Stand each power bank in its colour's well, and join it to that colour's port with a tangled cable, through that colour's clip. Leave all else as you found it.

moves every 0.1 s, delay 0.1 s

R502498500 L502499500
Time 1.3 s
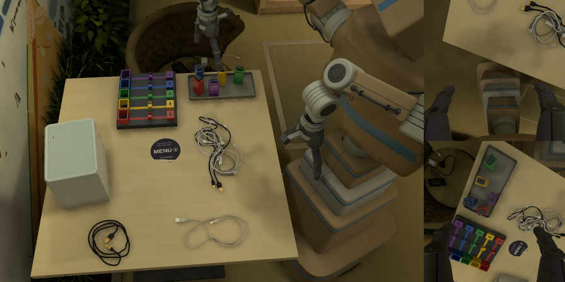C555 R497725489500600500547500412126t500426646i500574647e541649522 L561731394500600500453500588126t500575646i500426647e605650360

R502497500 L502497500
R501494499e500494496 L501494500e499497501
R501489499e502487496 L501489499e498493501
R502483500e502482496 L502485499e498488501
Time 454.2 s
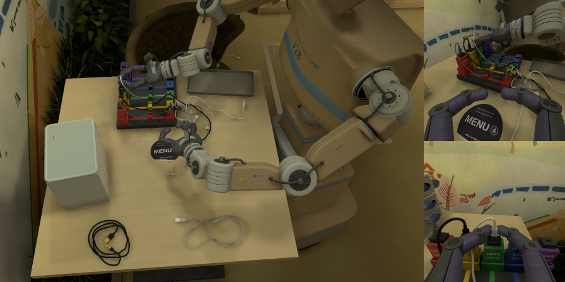C555 R424751484403524494493498600003t500490644i500510646e503726547 L469756438454531583588500548018t500517630i500483631e556726376

R502507500
R502509500
R503511501
R503512501
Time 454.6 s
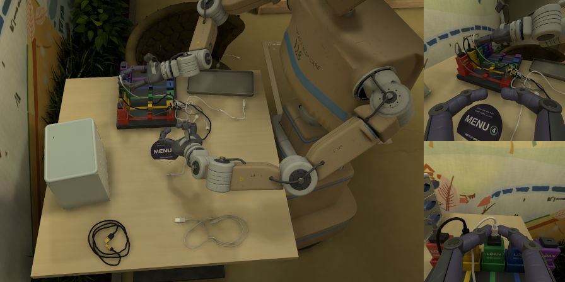C555 R424752484403523494494499600003t500490644i500510646e503726546 L469756437454531583588500548018t500517630i500483631e556726376

R501505500
R503504500
Rt500531478i500458462
Rt500492504i500504504
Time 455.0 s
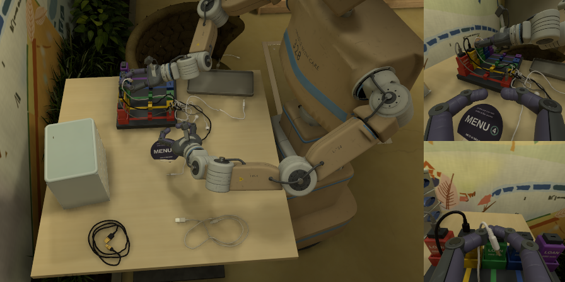C555 R424754484403524494493499600000t500494642i500504643e503727546 L469756437454531583588500548018t500517630i500483631e556726376

Ri500501504
hold
R502504501i500498501
Rt500501500i500496499
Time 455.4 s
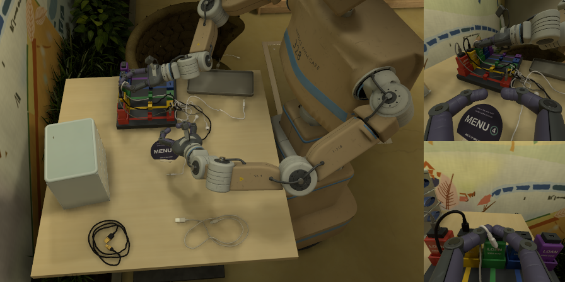C555 R424754484403523494493499600000t500489645i500504646e503727546 L469756438454531583588500548018t500517630i500483631e556726376

Rt500518492i500477486
Rt500531481i500460467
R502506501t500537473i500454453
R502508502i500455455
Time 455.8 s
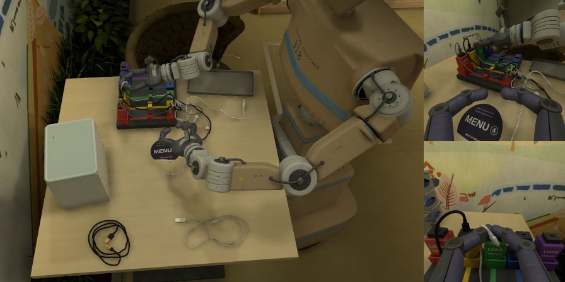C555 R424754484403523494493499600000t500491645i500501645e503727546 L469756437454531583588500548018t500517630i500483631e556726376

R503509502
R503511502
R502513502t500534475
hold
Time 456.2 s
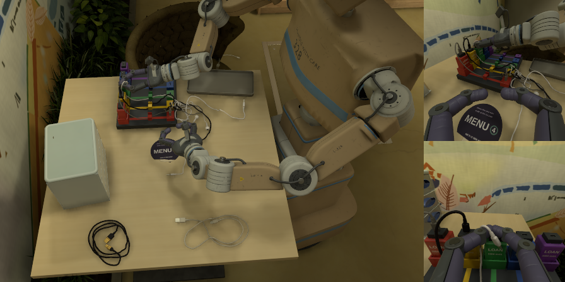C555 R424754484403522494493499600000t500492644i500501645e504728545 L469756437454531583588500548018t500517630i500483631e556726376

R501499501500500500500
R501499501501500499500
hold
R503500502
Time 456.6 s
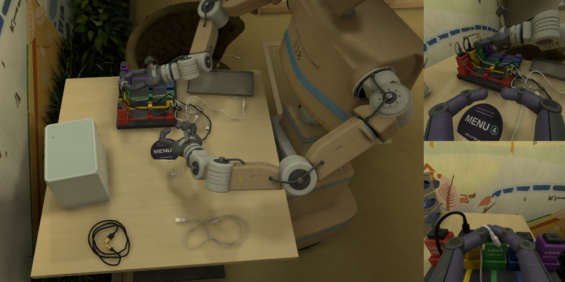C555 R424754484403522494493499600000t500492644i500501645e504728545 L469756437454531583588500548018t500517630i500483631e556726376

hold
hold
R502500501501500499500
R503501502
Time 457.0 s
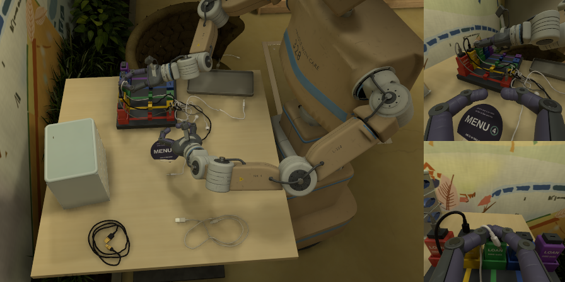C555 R424754484403523494493499600000t500492644i500501645e504728546 L469756437454531583588500548018t500517630i500483631e556726376

R503502502501500499500
R502501501
R501500500
hold
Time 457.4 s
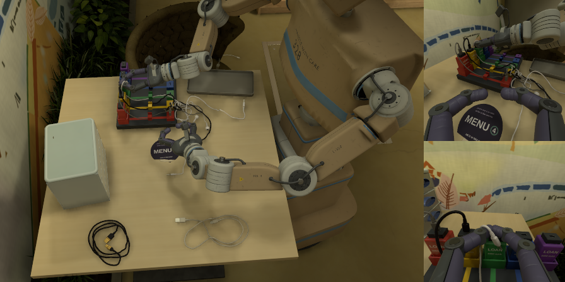C555 R424754484403524494493498600000t500492644i500501645e504728546 L469756437454531583588500548018t500517630i500483631e556726376

R501499501
R502499502
hold
R502499501
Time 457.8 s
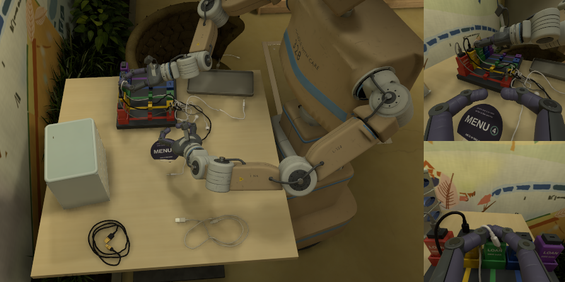C555 R424754484403524494493498600000t500492644i500501645e504728546 L469756437454531583588500548018t500517630i500483631e556726376

R503498500
R503499500
R502501500
hold
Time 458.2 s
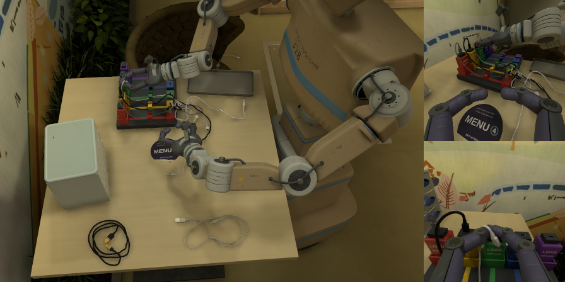C555 R424754484403524494493498600000t500492644i500501645e504728546 L469756438454531583588500548018t500517630i500483631e556726376

R502501500
hold
R502500499
R502499498
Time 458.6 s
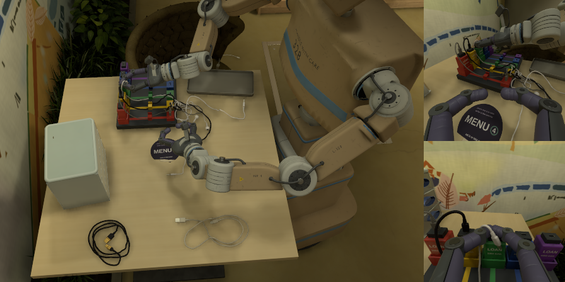C555 R424754484403524494493498600000t500492644i500501645e504728546 L469756438454531583588500548018t500517630i500483631e556726376

hold
R502499499
R501498499
R501499499
